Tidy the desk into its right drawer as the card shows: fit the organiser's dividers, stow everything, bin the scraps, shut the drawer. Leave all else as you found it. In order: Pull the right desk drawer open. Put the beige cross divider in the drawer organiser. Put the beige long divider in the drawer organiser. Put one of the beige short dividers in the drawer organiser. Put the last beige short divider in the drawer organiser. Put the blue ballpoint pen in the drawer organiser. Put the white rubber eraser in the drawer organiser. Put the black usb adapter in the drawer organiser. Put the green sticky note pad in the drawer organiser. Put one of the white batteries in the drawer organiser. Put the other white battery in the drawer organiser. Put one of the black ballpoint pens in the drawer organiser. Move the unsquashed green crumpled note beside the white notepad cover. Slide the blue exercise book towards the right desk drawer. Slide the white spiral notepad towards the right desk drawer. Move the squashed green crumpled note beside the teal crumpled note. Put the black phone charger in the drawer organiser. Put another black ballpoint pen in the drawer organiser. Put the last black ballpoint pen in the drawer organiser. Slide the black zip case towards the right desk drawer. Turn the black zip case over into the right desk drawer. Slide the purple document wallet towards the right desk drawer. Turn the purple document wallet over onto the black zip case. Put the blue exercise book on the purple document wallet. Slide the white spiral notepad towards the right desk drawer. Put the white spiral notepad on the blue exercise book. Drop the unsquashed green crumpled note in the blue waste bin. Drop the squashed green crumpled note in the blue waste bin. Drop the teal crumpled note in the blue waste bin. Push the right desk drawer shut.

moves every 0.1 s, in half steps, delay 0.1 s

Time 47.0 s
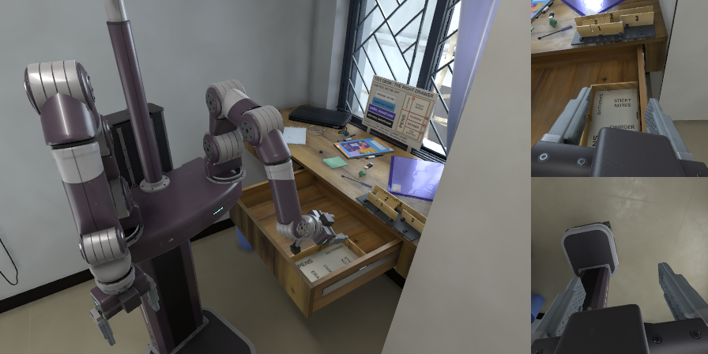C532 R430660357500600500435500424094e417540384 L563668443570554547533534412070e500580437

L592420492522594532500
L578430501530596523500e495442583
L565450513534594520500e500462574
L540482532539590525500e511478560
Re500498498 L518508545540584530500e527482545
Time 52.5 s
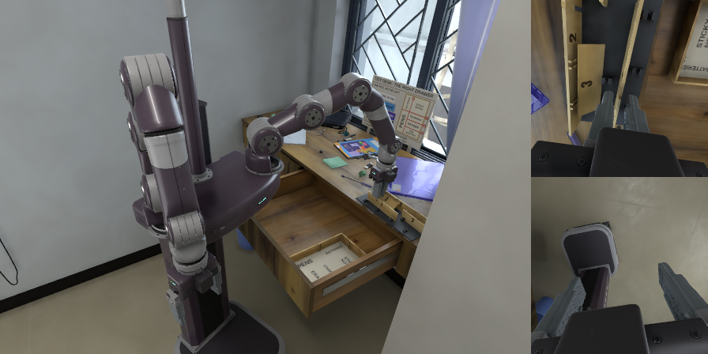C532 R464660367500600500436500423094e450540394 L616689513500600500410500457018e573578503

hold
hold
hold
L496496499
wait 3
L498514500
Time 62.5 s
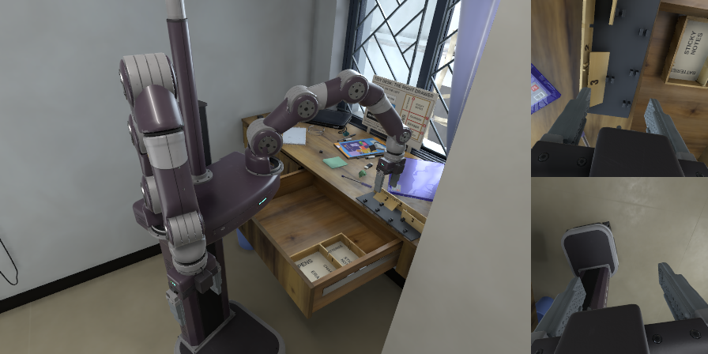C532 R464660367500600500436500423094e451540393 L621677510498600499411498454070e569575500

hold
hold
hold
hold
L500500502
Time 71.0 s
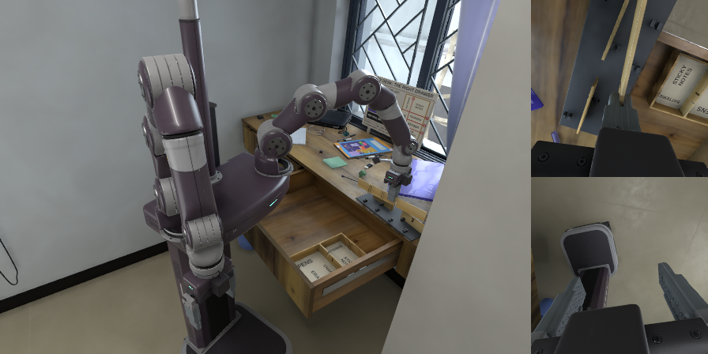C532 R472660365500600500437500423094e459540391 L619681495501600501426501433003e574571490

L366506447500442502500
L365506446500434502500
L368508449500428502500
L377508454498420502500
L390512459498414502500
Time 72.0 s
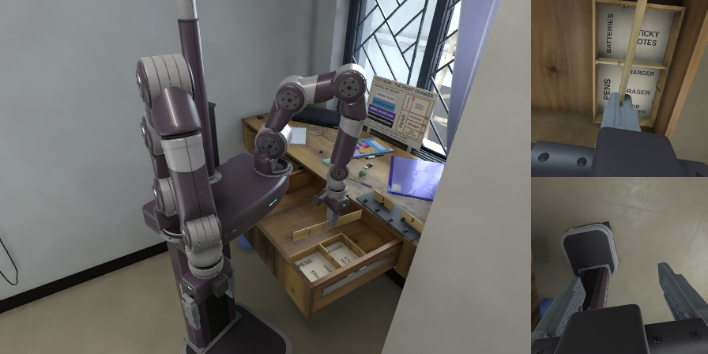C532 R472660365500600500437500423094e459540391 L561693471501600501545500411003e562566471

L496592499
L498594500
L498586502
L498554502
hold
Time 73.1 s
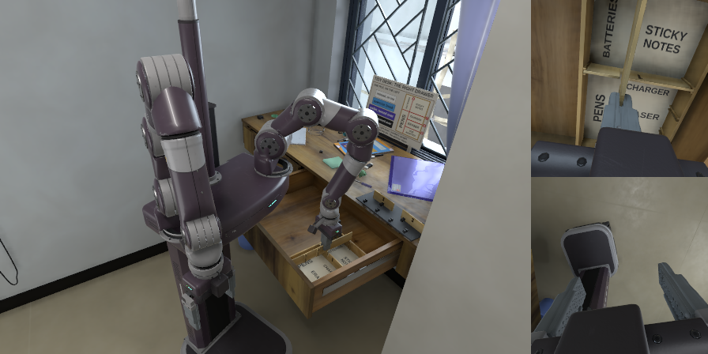C532 R472660365500600500437500423094e459540391 L559719471501600500550499414003e573594467

hold
hold
L497502503503500497500
L497506505504498493500
L499508506503500495500
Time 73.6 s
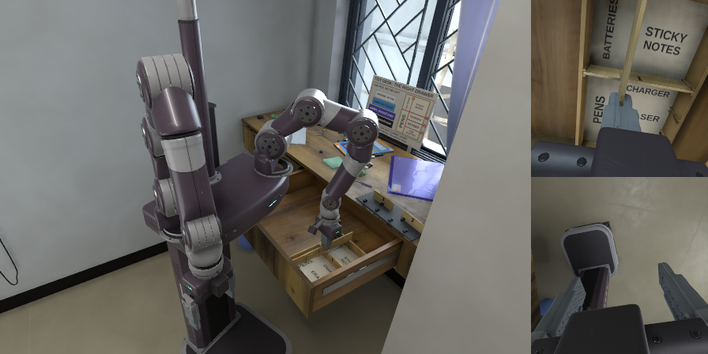C532 R472660365500600500437500423094e459540391 L560720471503600501551500414003e573595467

L500510502
L500508500
L498504498
L500502498
L500502498
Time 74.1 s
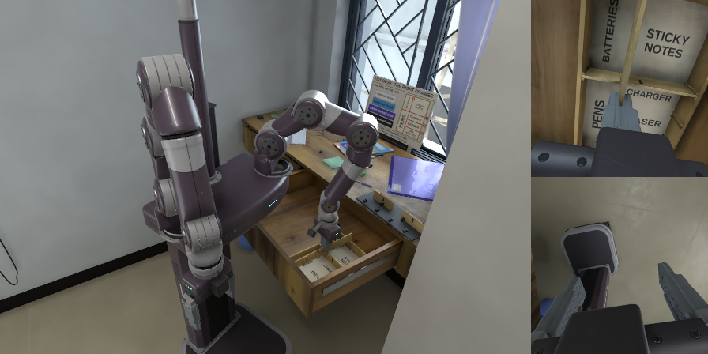C532 R472660365500600500437500423094e459540391 L560722471504600502551500414003e573597465

L496502499500498500500
L492504500498498502500
L494504501498498502500
L496504501497498503500
L498504500
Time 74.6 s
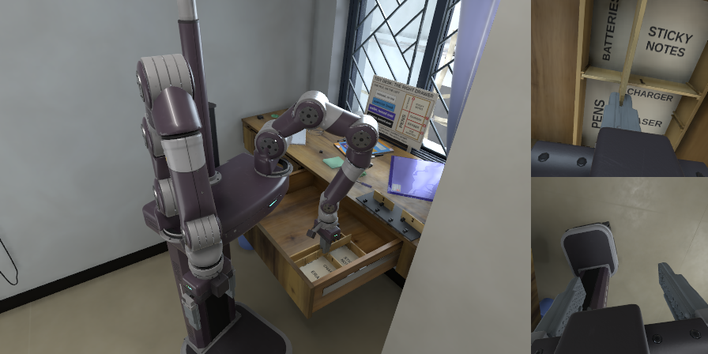C532 R472660365500600500437500423094e459540391 L559723471503600501551500414003e573598466

L498502498500502502500
L498502498
hold
L500502500498500500500
L502504502
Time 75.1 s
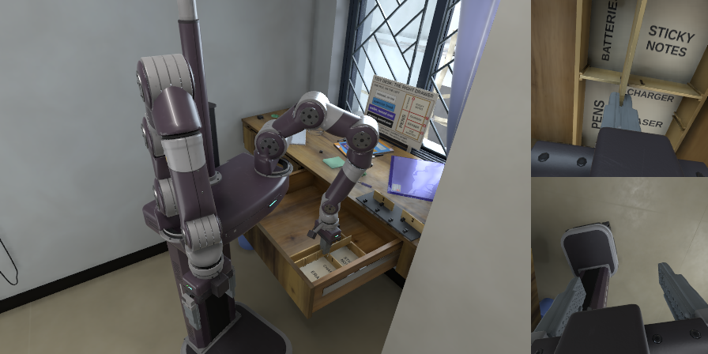C532 R472660365500600500437500423094e459540391 L559724471501600501551500414003e573599466

hold
L500500502
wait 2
L500506502
L500514502
L500514500
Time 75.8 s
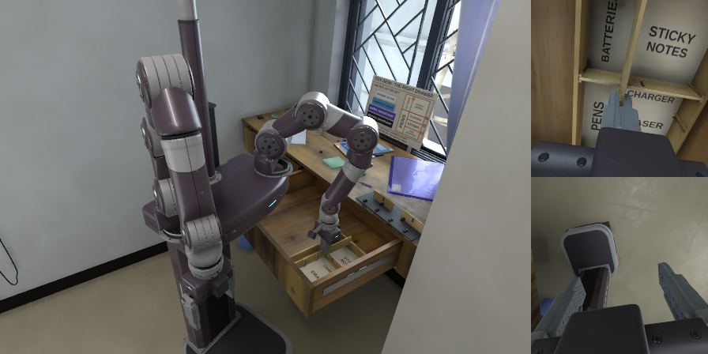C532 R472660365500600500437500423094e459540391 L559726471501600500551499414003e574601467

L500512500
L500510502
L500510502
hold
hold
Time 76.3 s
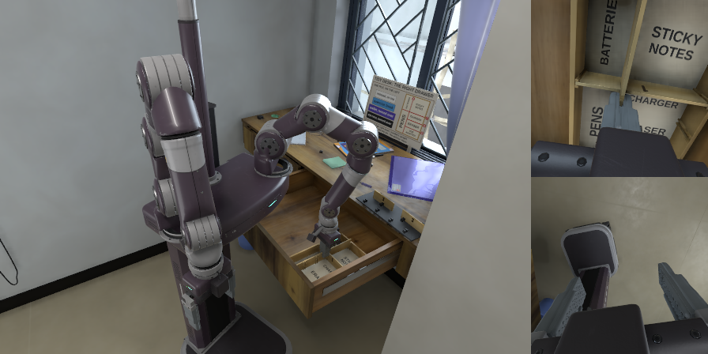C532 R472660365500600500437500423094e459540391 L559729471501600500551499414003e574604467

hold
L500508500
L500516500500500500500
L500518502
L500514502
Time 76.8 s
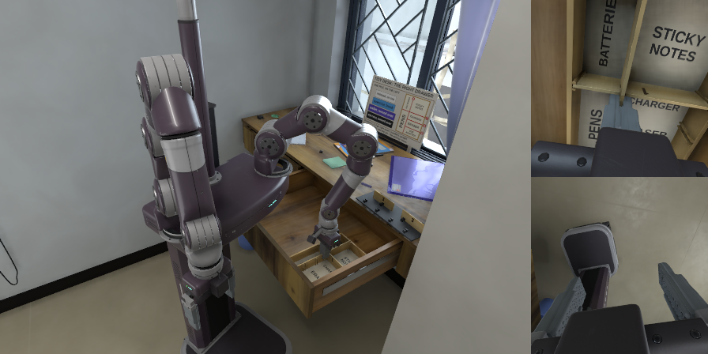C532 R472660365500600500437500423094e459540391 L559731471501600500551500414003e575606466

L500508502
hold
hold
hold
L500502500500500500517
L500496500
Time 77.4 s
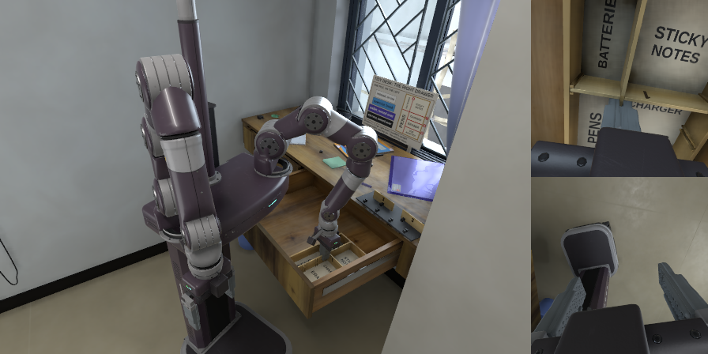C532 R472660365500600500437500423094e459540391 L559733471501600500551499414003e575608467

L500474502
L497442503502504502500
L492410508502526511500
L488390516500550518500
L496402518498556518500
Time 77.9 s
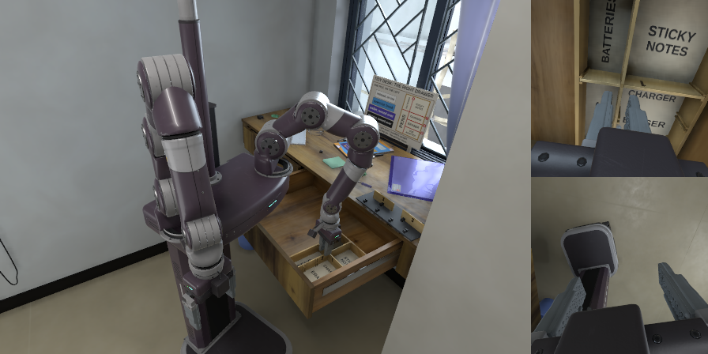C532 R472660365500600500437500423094e459540391 L559722472498600501544501410020e574596468

L509426514496554516500
L516440512496550516500
L518444512497546514500
L511464507498528508500
L502488502499510504500
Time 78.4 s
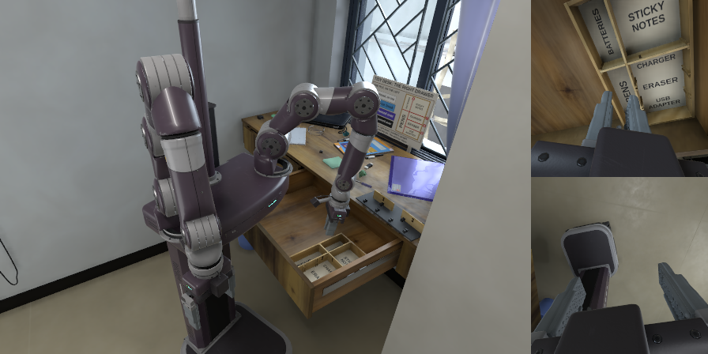C532 R472660365500600500437500423094e459540391 L562701475486599502498502400020e573575474

hold
Le517502498
Le521502497
Le523502497
Le523502497
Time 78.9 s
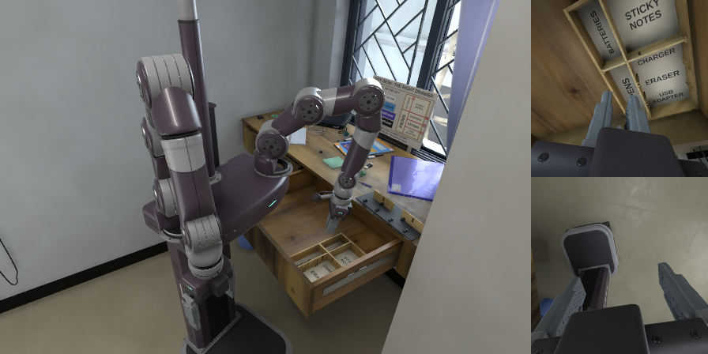C532 R472660365500600500437500423094e459540391 L562700476484599502493501400020e575574474

L504496501500504500540
L519486504498514500540
L536476506496526501538
L540472505493530503500
L542474504491530502500
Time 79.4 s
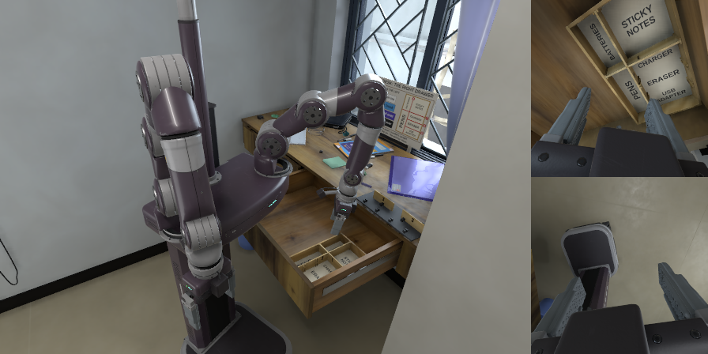C532 R472660365500600500437500423094e459540391 L567697477484599503481500402070e576571475

L544472504491532502500
L552470508494534501500
L594462511493548496500
L644452516489562493500
L671450523488566489500
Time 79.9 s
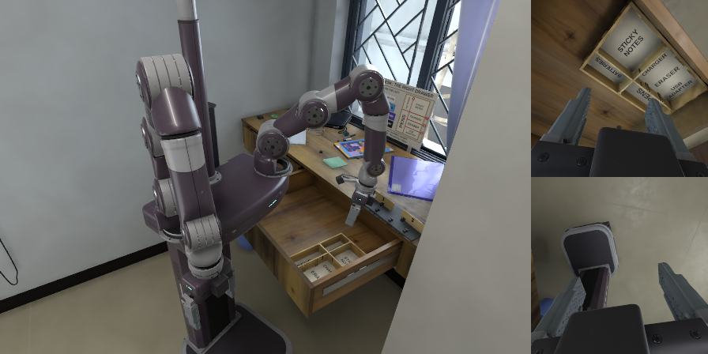C532 R472660365500600500437500423094e459540391 L586688478485599501446493416070e574566479

L676456528491562486500
L677458532494560480500
L665460534497554479500
L602474521499532485500
L537490508
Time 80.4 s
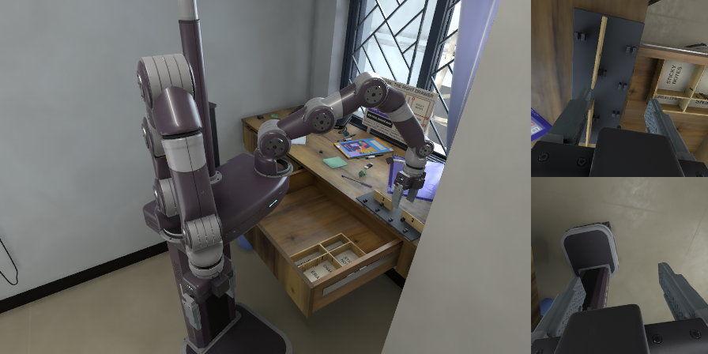C532 R472660365500600500437500423094e459540391 L631677486498600499411498455070e579572485

hold
L496498499501500496500
hold
hold
L498500500
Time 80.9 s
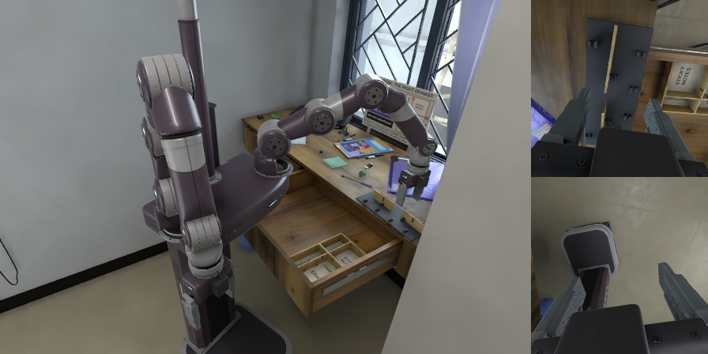C532 R472660365500600500437500423094e459540391 L632676486500600500410500457070e580574485

hold
L496498499
hold
L496498499
hold
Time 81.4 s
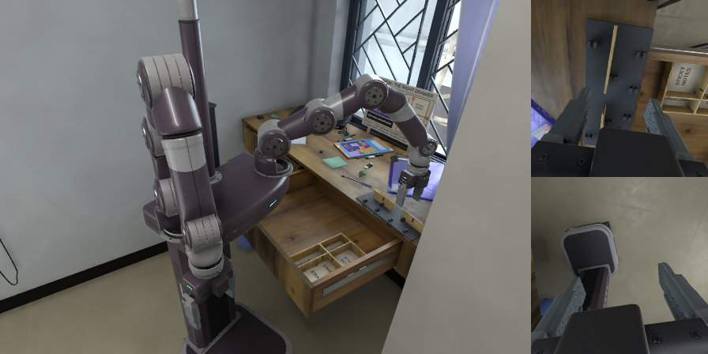C532 R472660365500600500437500423094e459540391 L632677486500600500410500457070e580574485

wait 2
L512520494500500500460
L525544487500500500460
L534558485500500500468
L532552487
L518532492
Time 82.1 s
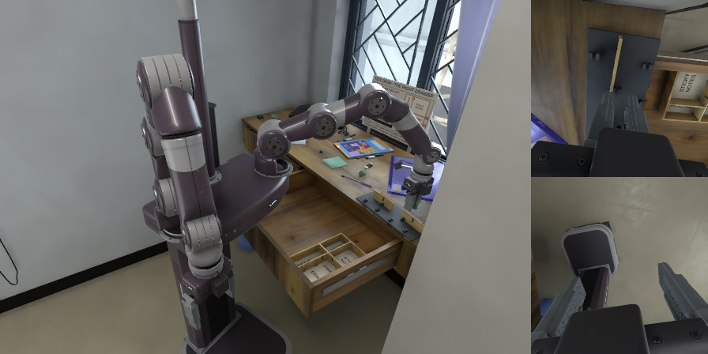C532 R472660365500600500437500423094e459540391 L637684484499600500410499457017e584583484

L505508497
hold
hold
hold
hold
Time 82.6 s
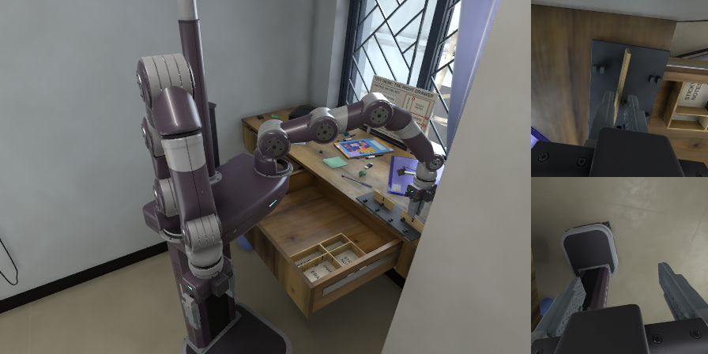C532 R472660365500600500437500423094e459540391 L640689483500600500410500457017e586588483

hold
L500496500
hold
hold
hold
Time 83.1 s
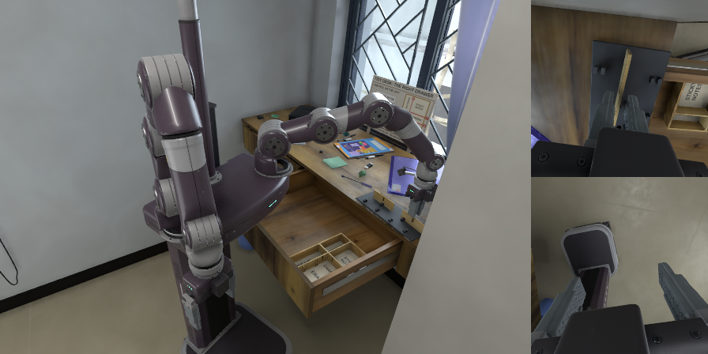C532 R472660365500600500437500423094e459540391 L640688483500600500410500457017e586588483

L496508499
L496520501
L496526501
L498524500
L498520500
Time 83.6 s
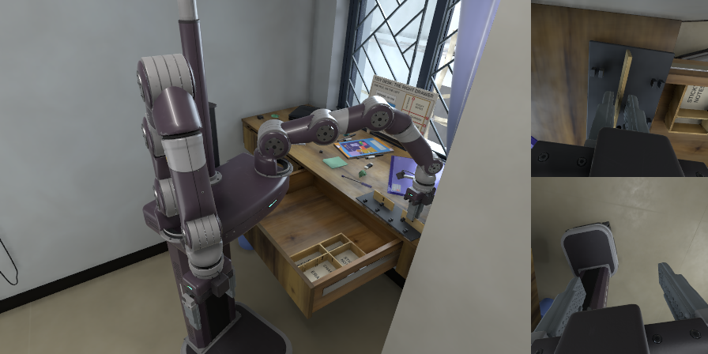C532 R472660365500600500437500423094e459540391 L640693483500600500410500457017e586590483

L498516500
L498508500
hold
hold
L498496502500502500483
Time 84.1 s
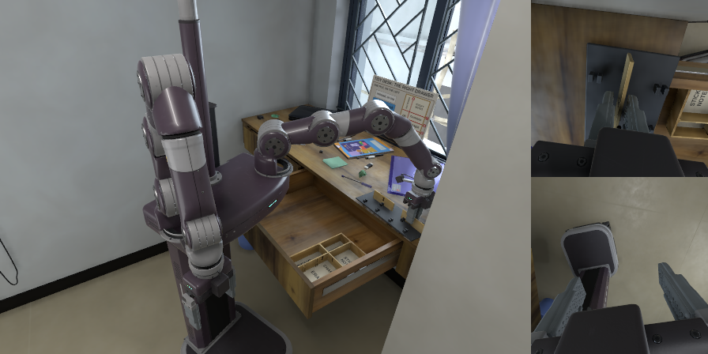C532 R472660365500600500437500423094e459540391 L640696483500600500410500457017e587594483

hold
L498498500500500500500
L496498499
hold
hold
hold
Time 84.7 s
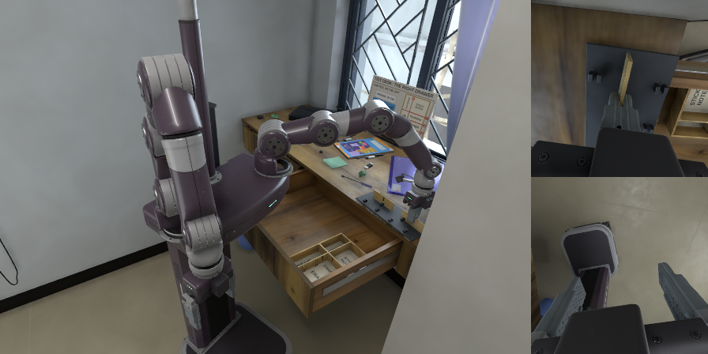C532 R472660365500600500437500423094e459540391 L640696483500600500409500458003e587593483

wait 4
L498460502
L494426499
L473420492
L448438484500498500500
L414468472
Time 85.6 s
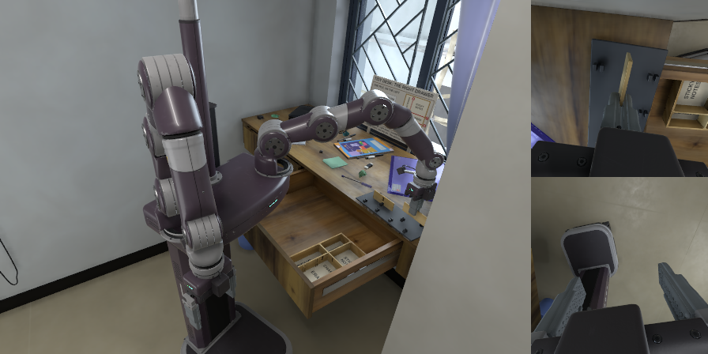C532 R472660365500600500437500423094e459540391 L638685482500600500409500458003e584583483

L388492462500496502500
L374504459500496502500
L370506458500496502500
L370508458500496502500
L370508458500496502500
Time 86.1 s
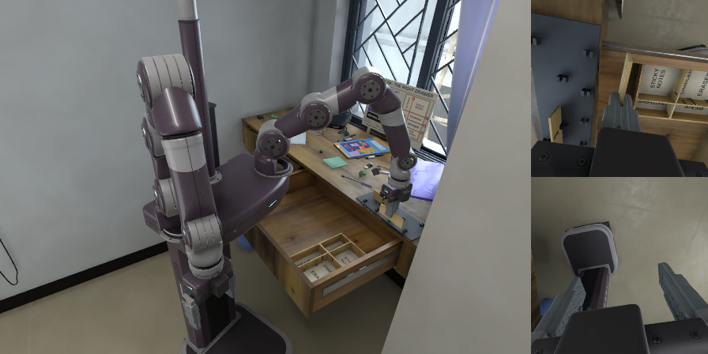C532 R472660365500600500437500423094e459540391 L611683473501600500411501455003e574566477

L370506458500496502500
L370506460500496502500
L370508458500496502500
L374512459500496500500
L387528466
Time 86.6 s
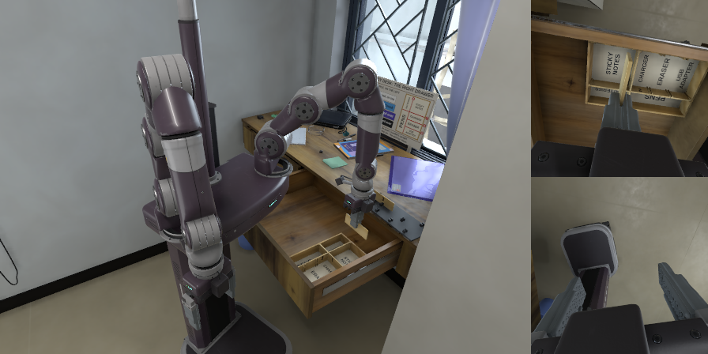C532 R472660365500600500437500423094e459540391 L577685462501600500413501451003e565559466

L406546472500498500500
L442566483498498502500
L473578494
L490584500
L496586501
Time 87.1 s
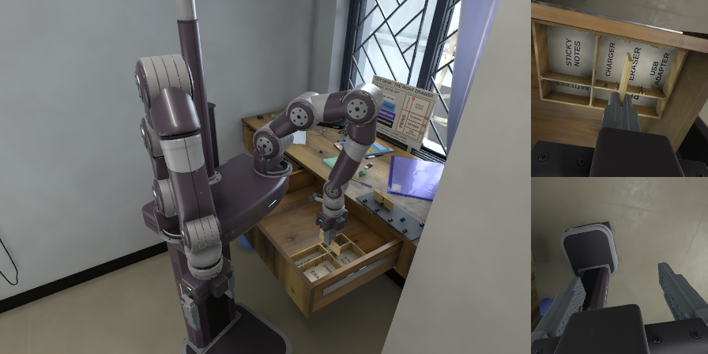C532 R472660365500600500437500423094e459540391 L558699455501600500414501449003e567573450

L498586502
L498580502
L498550502
hold
hold
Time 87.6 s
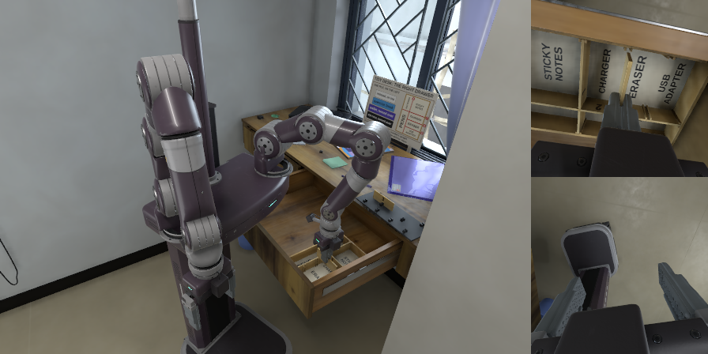C532 R472660365500600500437500423094e459540391 L557720455501600500414501450003e573596445

hold
hold
hold
L500500500
L502500500
hold
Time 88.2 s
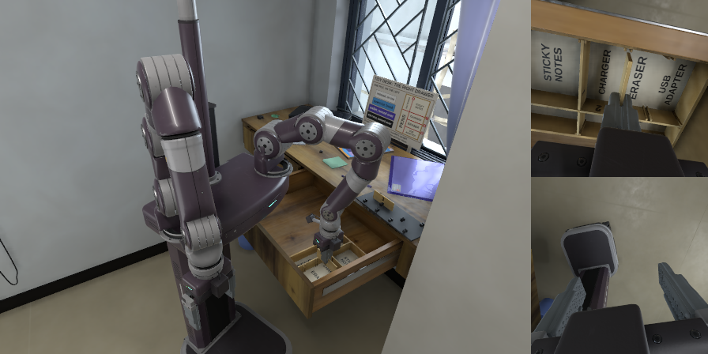C532 R472660365500600500437500423094e459540391 L557720455501600500414501450003e573596445

hold
hold
L496504501493500496500
L494508499487500493500
L496510499489500493500
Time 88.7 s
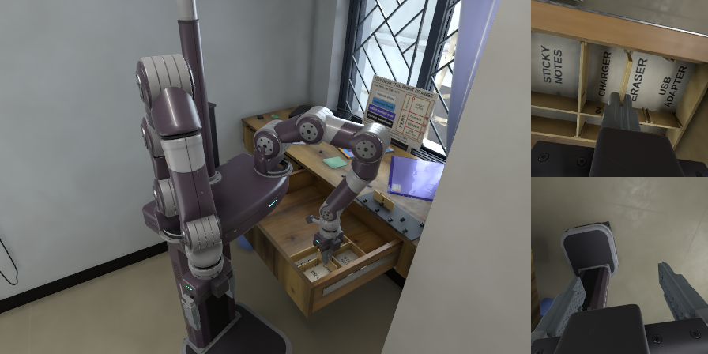C532 R472660365500600500437500423094e459540391 L557721455503600497414501450003e574597446

L498510500
L500508502
L502504502
L501502504
L501502504
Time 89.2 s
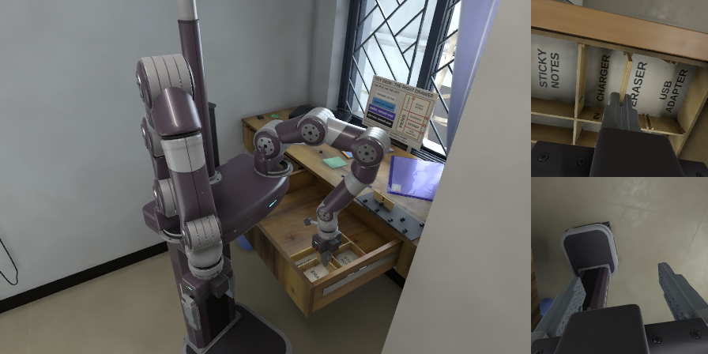C532 R472660365500600500437500423094e459540391 L557723455505600493414501449003e575600447

L497502505
L495502505500502500500
L495502503504504501500
L497502503509502504500
L498502502507498504500
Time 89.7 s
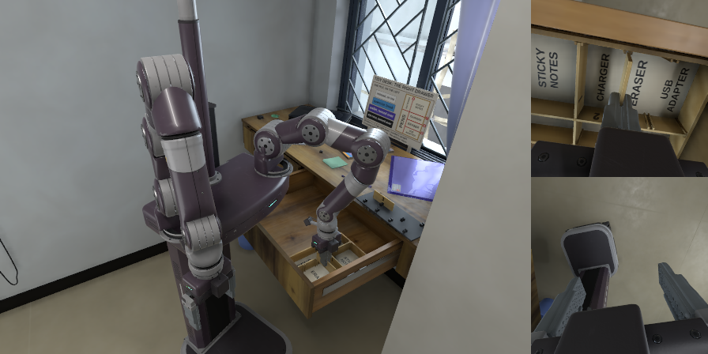C532 R472660365500600500437500423094e459540391 L557724456504600495413501451003e575601448

L500502502503498503500
L500502502502496502500
L500500502502496500500
L500502502504498501500
L502504500504500501500
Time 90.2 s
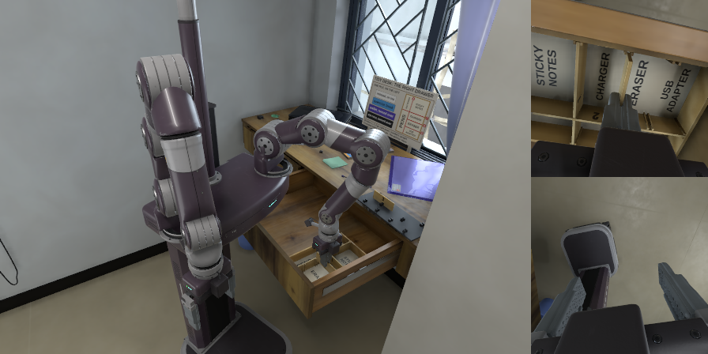C532 R472660365500600500437500423094e459540391 L557724456502600498414501449003e574601446

L500504500502502500500
L500500500
hold
hold
L500510500
L500522500502500500500
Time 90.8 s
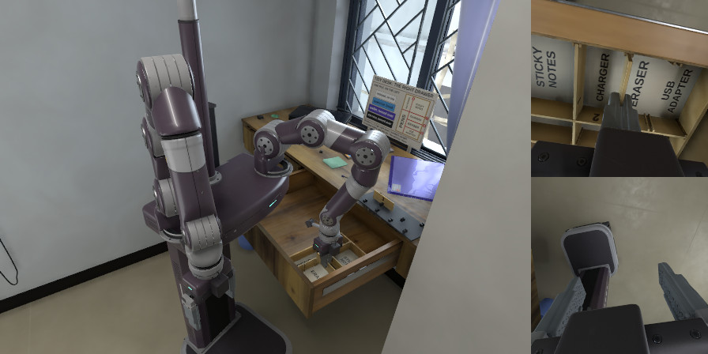C532 R472660365500600500437500423094e459540391 L557725455501600500414501450003e574601445

L500528502
L500526502
L498520500
L498514500
L500510502
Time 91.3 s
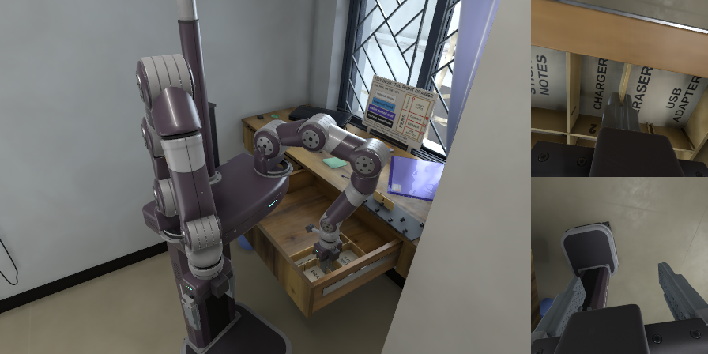C532 R472660365500600500437500423094e459540391 L557732455501600501414501450003e574608444

L500508502
hold
hold
L500502500500500500517
L500496500
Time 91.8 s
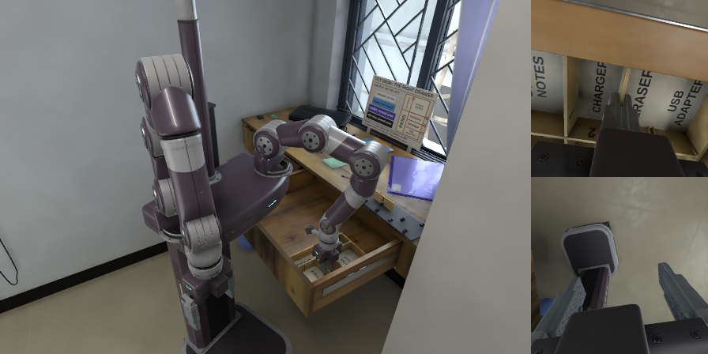C532 R472660365500600500437500423094e459540391 L557733455501600501414501450003e574609444

L498472502
L503442503
L534412506
L569394512498500502500
L600384527
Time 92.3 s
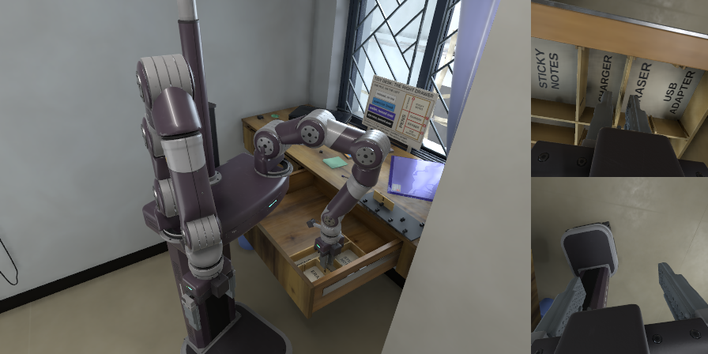C532 R472660365500600500437500423094e459540391 L560722455501600500414501450020e574598447

L610392538500502502500
L575430530
Re500500502 L530472513e504474517
Re499500504 Le511496496
hold
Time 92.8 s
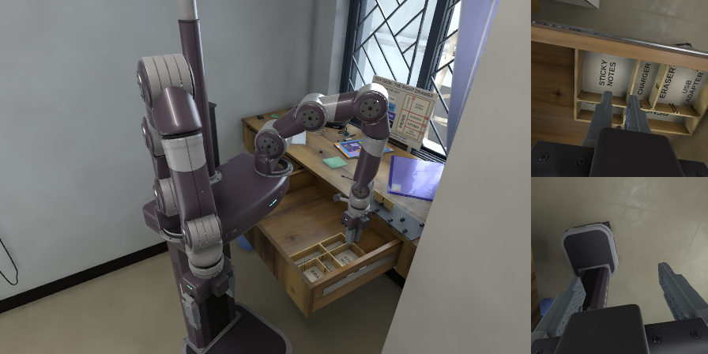C532 R472660365500600500437500423094e459540391 L580702462500600499413500450020e575575463

L498498500
L502494502500500500540
L510488510500500500540
L517484514498500500538
L521482515500500498500
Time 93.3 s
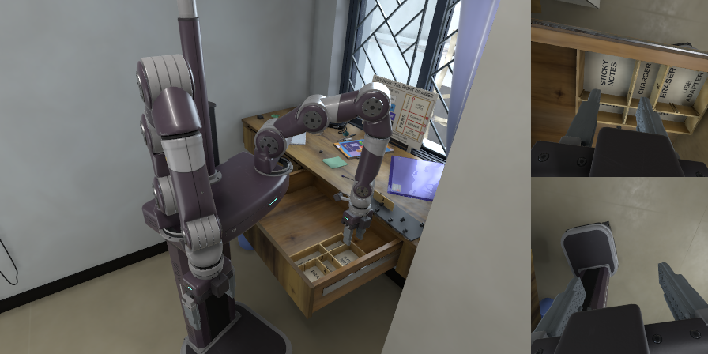C532 R472660365500600500437500423094e459540391 L581701462500600500413500450060e576574464

L523480517
L521480515500500500500
L520480513
L520482513
L519482515
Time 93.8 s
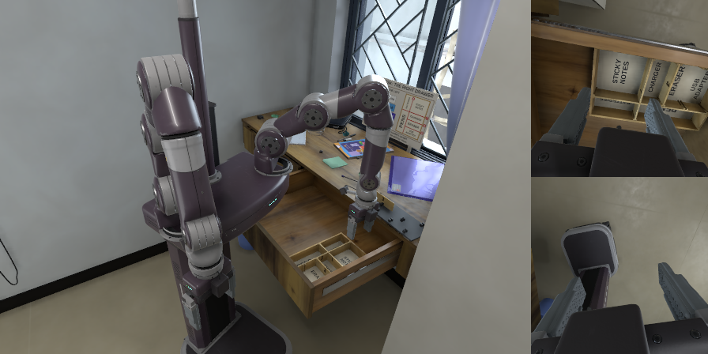C532 R472660365500600500437500423094e459540391 L587696466501600500413501450070e575570468

L521480517
L519480517
L524478522
L551460555500502500500
L583440597
